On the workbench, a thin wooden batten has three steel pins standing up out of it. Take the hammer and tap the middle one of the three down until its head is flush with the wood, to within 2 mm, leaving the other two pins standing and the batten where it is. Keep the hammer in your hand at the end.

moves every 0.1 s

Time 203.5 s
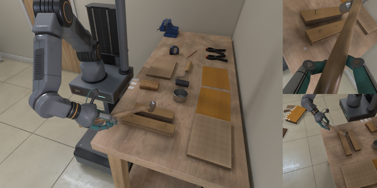C539 R469633366572565524528504404011t500513620i512509647m488497649e424540408

R511456504505500485500
R522406508509500468500i501499499
R519419508508500472500i503499499
R499492501501500496500i504499498
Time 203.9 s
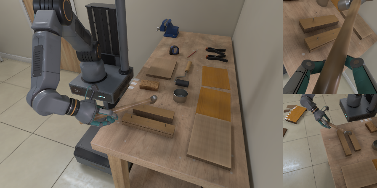C539 R471627366575561525528505404010t500512621i511507647m487497649e423537411

R479573494492500523500i505499499
R471601491489500533500i504498500m501500500
R490533498496500510500i502497502
R515439506506500479500
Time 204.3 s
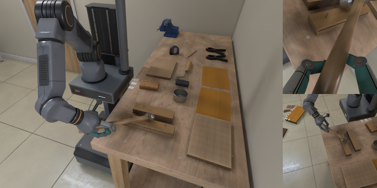C539 R466644365563575522528504404013t500513620i514509646m487497649e425541407

R523405509510500468500i496497501
R516429506507500476500i494496499
R495510499499500502500i491495497
R475587492491500528500i491493496m499499500
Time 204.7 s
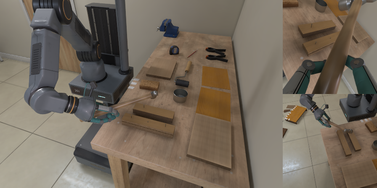C539 R472622367578557526529504404011t500512621i512509648m487498649e423537411

R474592493490500530500i493492495
R495514500499500504500i498492495
R518426507508500475500
R522407509510500468500i513501504
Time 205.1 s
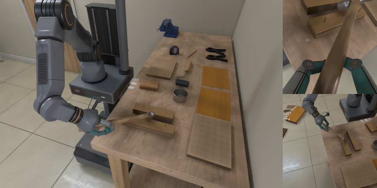C539 R468637366568569523528505404005t500511622i505504643m487497649e424539409

R513442505506500479500i519505507m500501500
R491526498497500507500i522507507
R472598491489500532500i518506505m499500500
R477580493491500526500i505503502m500499500
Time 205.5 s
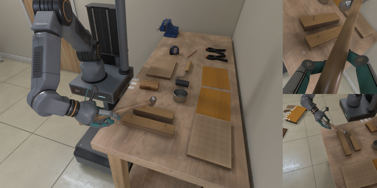C539 R469634366571566524528504404020t500513621i526511650m487498649e424539409

R500494501501500498500i494498500
R520416507509500472500
R522409509509500469500i496492499
R509458504504500484500i501496500
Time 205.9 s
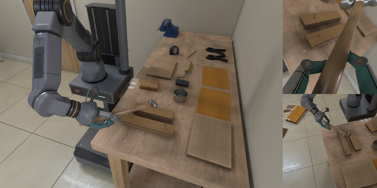C539 R471626366576560525529505404018t500512622i522513651m487497649e423537411

R487542496496500512500i504497500m499500500
R470604491489500534500i504498501m498500501
R480567494493500522500
R503479502502500492500
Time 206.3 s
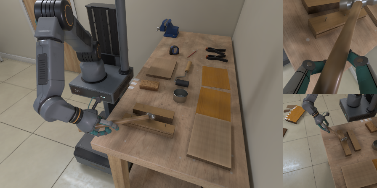C539 R466644365563575522528505404021t500512621i525514652m485498650e425541407

R513433505506500478500
R507454504504500485500
R498492501501500496500i499498500
R495509499m501499500
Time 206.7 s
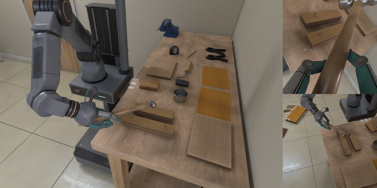C539 R469631366572564524528504404022t500512621i526514652m485498650e423538410

hold
R498500501500500499500m501500500
hold
R499498501
R500495500500501499500
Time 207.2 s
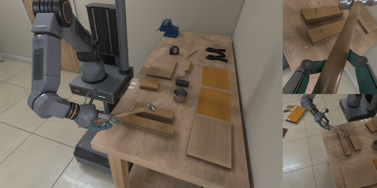C539 R468633365571566524528504404021t500512622i526514653m486498650e423539409

R504482496498505504500
R508468492496510508500
R512459490494513512500
R513457490492515513500
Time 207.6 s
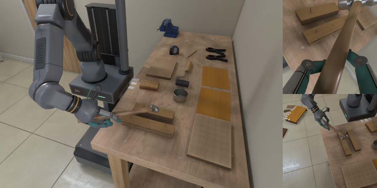C539 R470626363567573516520503402021t500512622i526513653m486498650e426533416

R515459490491515513500
R515463491491515513500
R516468493491515512500
R516473494490516512500
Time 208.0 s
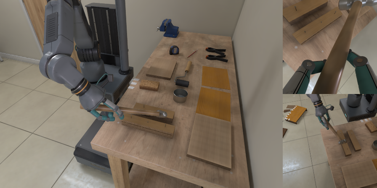C539 R474616360556583501507496400021t500512621i526514653m486498650e431524428

R517477494489516512500
R517481495488515512500
R518484494487514512500
R518486494486513511500
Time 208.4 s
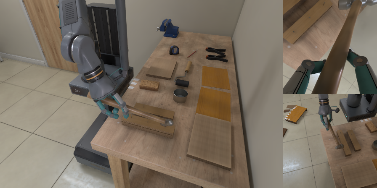C539 R479610357539590480490483402021t500512622i526513653m486498650e435519438

R518487494485512511500
R517488495484511511500
R517490496483509512500i500500501
R516492497482507511500i501501501
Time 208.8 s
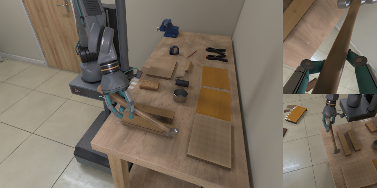C539 R484607354522590462483465408020t500511622i526512653m486498650e440518443

R514492498481505511500
R512493499481503510500
R511493500480502510500
R511494499480501510500
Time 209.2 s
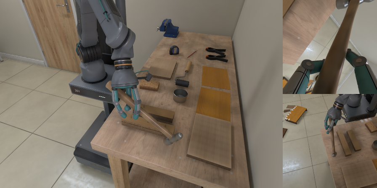C539 R488606353507583444486445417020t500511622i527513654m486499650e445517447

R510494499479500510500
R509494498479500510500
R509494498478499510500
R509494498478498509500
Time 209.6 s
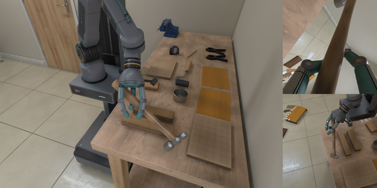C539 R491604352497569428494428431020t500511622i527513654m486499650e450518448

R509495498478497508500
R508495499478496508500
R507495499477496507500
R507496500477495506500
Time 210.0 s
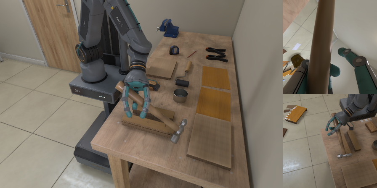C539 R493603351493550414506414449021t500512620i527513654m486499650e455520447

R506497500477494504500
R506497501479494503500m499498500
R505497501485495501500t500502498
Rt500502499
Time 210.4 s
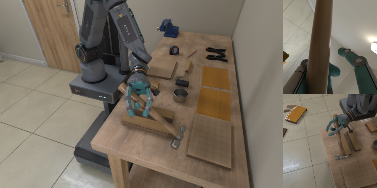C539 R495602351496529405514406470022t500513619i527513654m486499650e461523445

hold
hold
hold
hold
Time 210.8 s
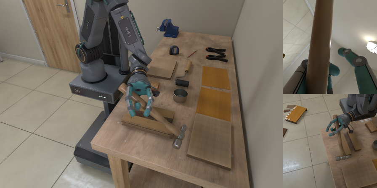C539 R496602351497527404514405473021t500511621i527513654m486499651e461524444

R499498501499500498500
R498502501
R498514500498500500500
R498528499497499502500
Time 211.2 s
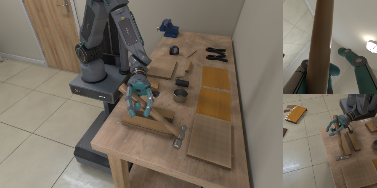C539 R496603351497526403515405474021t500512621i527513654m486499651e462524444

R502537498495497505500
R506538497495495508500
R511530498497493510500
R513521499500492512500
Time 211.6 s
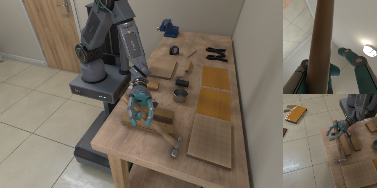C539 R497615350499521402525405479021t500512620i527513654m486499651e470532437

R513515501503492511500
R512513503505494510500
R508509502504496507500
Rm501498499
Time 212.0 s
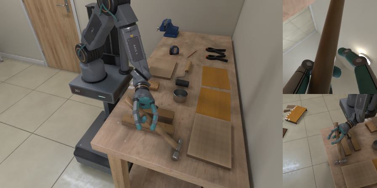C539 R501619350503524403537410478023t500514619i527513654m486497650e472534435

hold
hold
Rt500499501i502502499m500503500
Rt500489516i488495496m498513500
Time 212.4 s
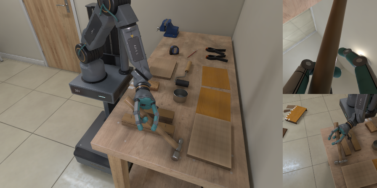C539 R502620350503525403539410478023t500514620i527514653m487497650e472534435

Rt500482522
Rt500481520i487494495m500508499
Rt500492507i492496496m502502497
Rt500505494
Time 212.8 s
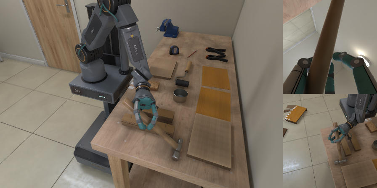C539 R502620350504525403539410478006t500496641i513507648m487507648e472534435

R499500500500500502500t500512490
hold
R499499501t500505497
Rt500502499
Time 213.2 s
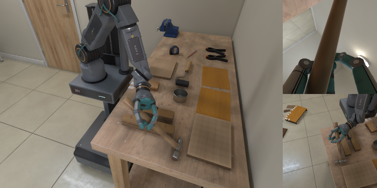C539 R502620350503525403540411478007t500507633i512507647m488507647e473534435

hold
hold
R499500500t500502497
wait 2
R499498499499500495500
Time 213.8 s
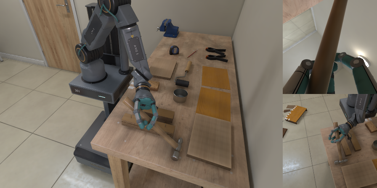C539 R502620350503525403540411478008t500509630i512507647m488507647e473534435

R500497498497501492500
R499496498495501488500t500501500
R498497497495501487500
R497497496496501487500
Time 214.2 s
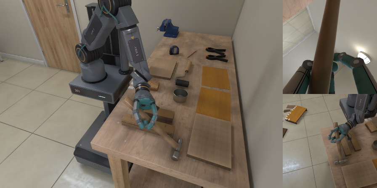C539 R502619350505521402531407482008t500509630i512507647m488507647e473535434

R495496495498502487500m500499500
R492490493502504488500
R490484492505505490500m499497501
R491484493505504493500
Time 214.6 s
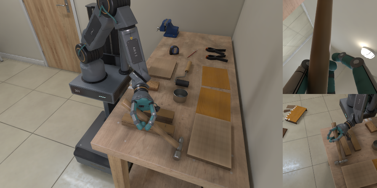C539 R500618347504521402519404480007t500507632i512507647m489507647e471534434

R494488497504502495500m498496500
R497494499
R498497500501500497500
R499498501500500497500
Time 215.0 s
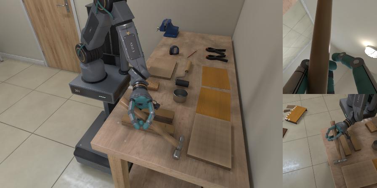C539 R499615346503524403516404477006t500507632i512507647m488505647e469532435

R499498501
hold
hold
hold
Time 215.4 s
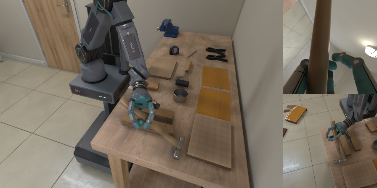C539 R499615347503524403515404477006t500507632i512507647m488505647e469532435

R499498500
R498498499
hold
R498498499
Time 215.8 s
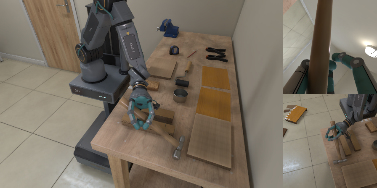C539 R499615346503524403515404477006t500506632i512507647m488505647e468532435

hold
hold
hold
R499502501503502498500
